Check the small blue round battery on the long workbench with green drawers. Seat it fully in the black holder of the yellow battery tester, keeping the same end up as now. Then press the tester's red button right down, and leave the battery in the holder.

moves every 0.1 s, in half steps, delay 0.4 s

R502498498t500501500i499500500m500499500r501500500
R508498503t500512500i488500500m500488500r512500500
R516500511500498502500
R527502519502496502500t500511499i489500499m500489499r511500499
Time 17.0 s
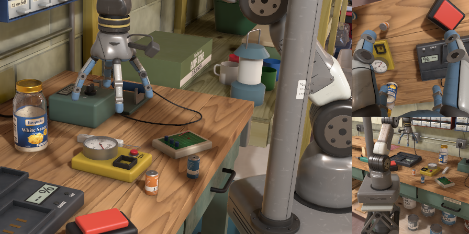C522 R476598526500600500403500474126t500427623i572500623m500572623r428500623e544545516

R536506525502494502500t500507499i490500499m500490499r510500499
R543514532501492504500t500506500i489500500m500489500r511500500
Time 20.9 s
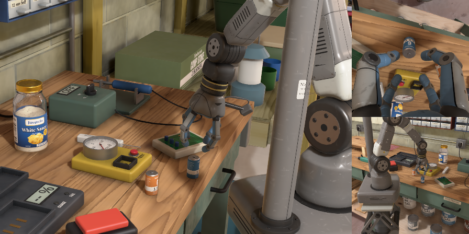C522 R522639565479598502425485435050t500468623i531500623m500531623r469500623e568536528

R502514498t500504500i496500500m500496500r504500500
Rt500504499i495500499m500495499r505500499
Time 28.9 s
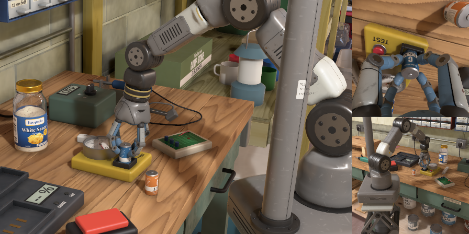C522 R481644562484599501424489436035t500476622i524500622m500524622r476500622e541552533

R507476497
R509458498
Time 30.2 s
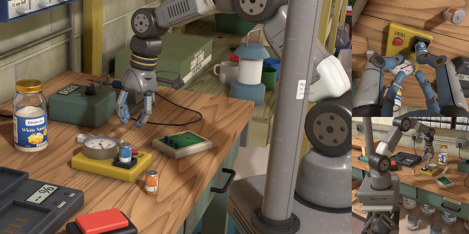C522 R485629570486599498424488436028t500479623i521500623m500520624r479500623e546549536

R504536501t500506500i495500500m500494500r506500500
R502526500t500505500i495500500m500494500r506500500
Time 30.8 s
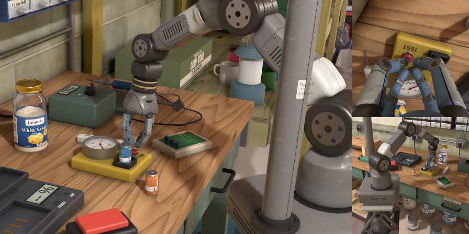C522 R486645576488599495424487436010t500487624i513500623m500510624r488500624e541557542

Rt500502499i497500499m500495498r505500498
R500500500t500506496i491500495m500491495r510500494
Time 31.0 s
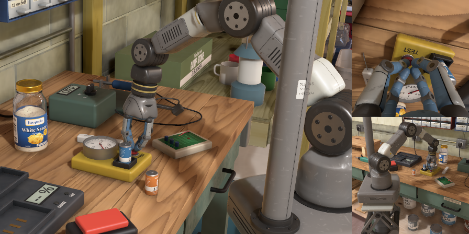C522 R486647576488599495424487436004t500490624i511500624m500508624r490500624e541558543

R498504500t500506497i492500496m500492496r509500495
R500508500t500507497i491500495m500491495r511500495
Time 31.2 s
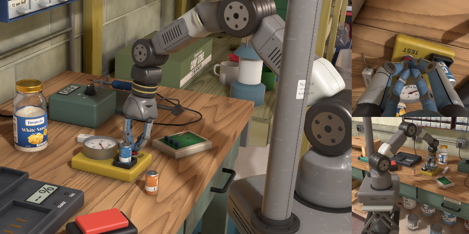C522 R486647576487599495424487436001t500493624i509500624m500507625r492500625e541558542

R502510500i491500496
R502510498t500512493i483500490m500483490r518500489
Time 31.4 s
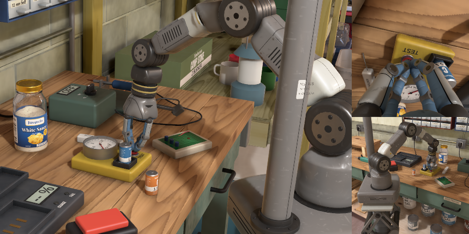C522 R486647576487599495424487436000t500493625i509500625m500507625r492500626e541558542

R502510498t500521485i470500477m500470476r532500475
R502514498t500529476i461500462m500461461r541500460
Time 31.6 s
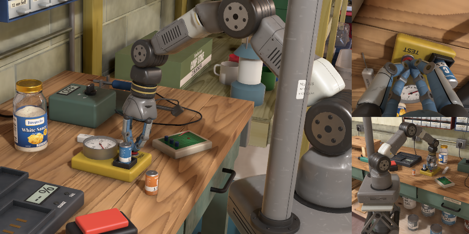C522 R485648576487599495424487436000t500494624i508500624m500506624r493500625e541558543

R505518497i462500463r540500461
R505522497
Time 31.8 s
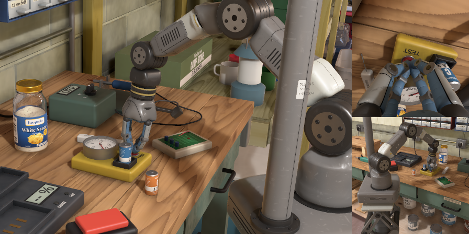C522 R485649576487599495424487436000t500494624i508500624m500506624r493500625e540559543

R502498498
hold
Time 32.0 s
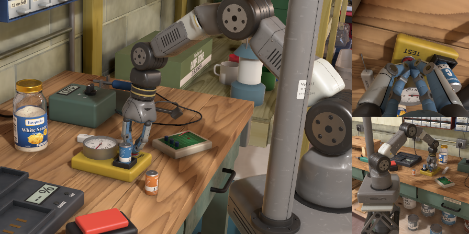C522 R485649576487599495424487436000t500495624i507500624m500505624r494500624e540559543

hold
hold
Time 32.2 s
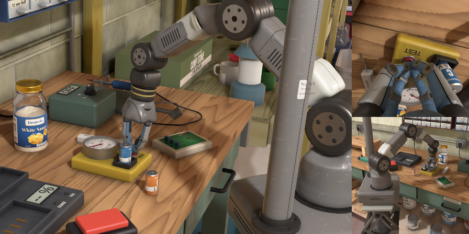C522 R485650576486599496425487436000t500496623i506500623m500505624r494500624e540559543

hold
hold
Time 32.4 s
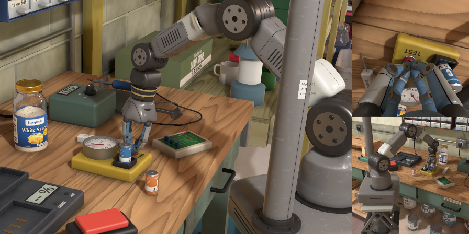C522 R485649576487599495424487436000t500496623i506500623m500505624r494500624e540560543

Rt500526478i464500465m500463463r538500463
R505498497t500522482i469500473m500468471r533500471
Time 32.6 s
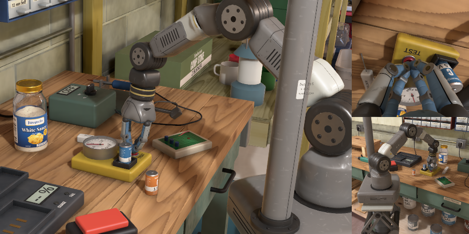C522 R485650576487599495424487436000t500496623i506500623m500505624r494500624e540560543

R505488497t500515487i476500480m500476479r525500479
R505474497t500495496i499500494m500499493r502500493
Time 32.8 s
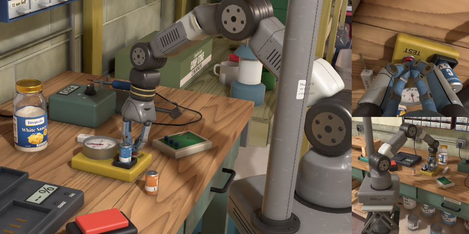C522 R485650576487599495424487436000t500496623i506500623m500505624r494500624e540560543

R504454499t500476500i522500500m500523499r478500499
R506436499t500476501i528500501m500529501r472500501
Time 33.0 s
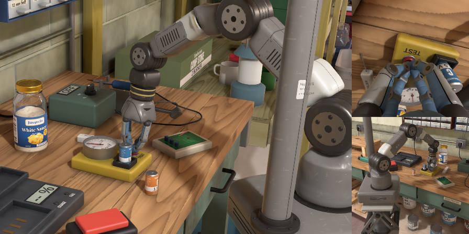C522 R485650576487599495424487436000t500496623i506500623m500505624r494500624e540560543

R506426499t500477502
R506424501i515500501m500515501r485500501
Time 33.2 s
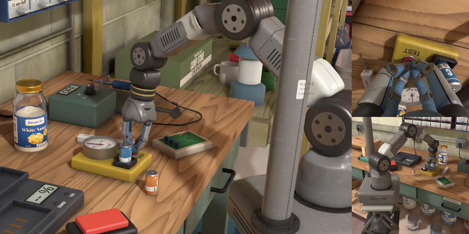C522 R485649576487599495424487436000t500495623i506500623m500505624r494500624e540559543

R508432501i505500500
R508440501
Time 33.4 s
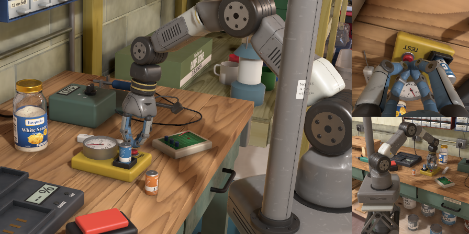C522 R485645576487599495424487436005t500490621i509500621m500508621r491500621e541557542

R506454499r500500499
R504466499t500501500r501500500
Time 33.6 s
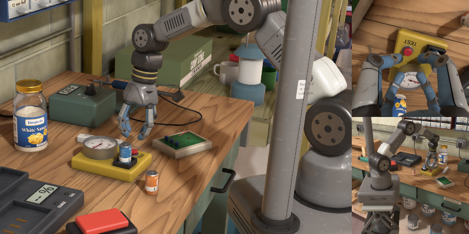C522 R486637576487599495424487436042t500472623i528500623m500527623r472500624e543554541

R504480499i499500500m500499500
hold
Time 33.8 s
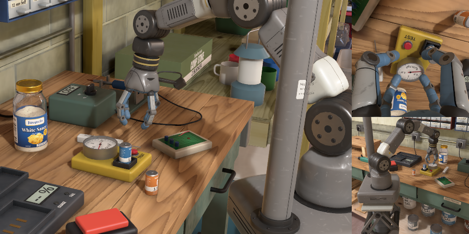C522 R486630576487599495424487436052t500467623i533500623m500532623r467500624e545552540

Rt500501501r501500500
hold
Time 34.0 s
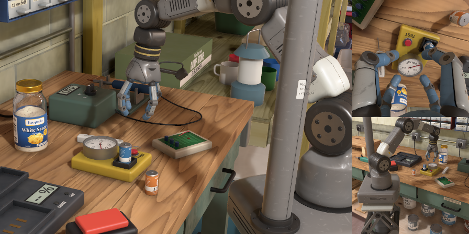C522 R487625577487599495424487436053t500467623i533500623m500533623r467500623e546551539

hold
hold
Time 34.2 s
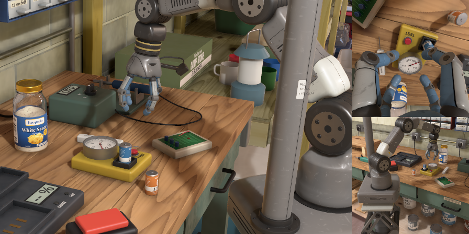C522 R487622577487599495424487436052t500468623i533500623m500533623r467500623e547550539

hold
hold
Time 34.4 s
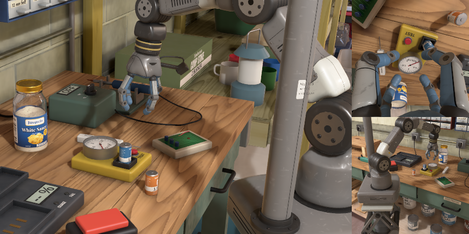C522 R487622577487599495424487436051t500468623i532500623m500532623r468500623e547550539

hold
hold
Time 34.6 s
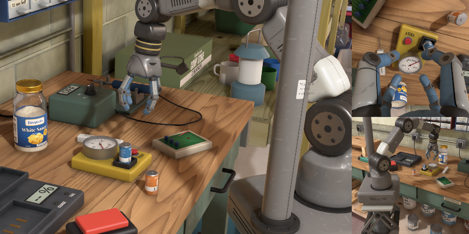C522 R487622577487599495424487436050t500468623i532500623m500532623r468500623e547550539

hold
hold
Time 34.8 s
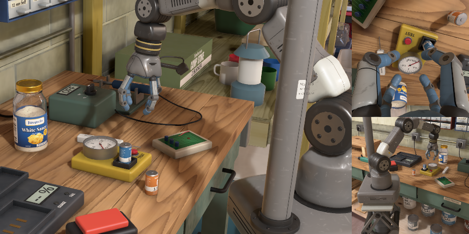C522 R487622577487599495424487436050t500469624i532500623m500532623r468500623e547550539

hold
hold
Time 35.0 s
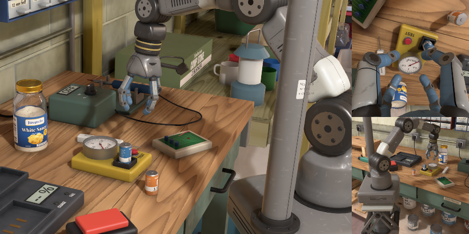C522 R487622577487599495424487436050t500469624i532500623m500532623r468500623e547550539

hold
hold
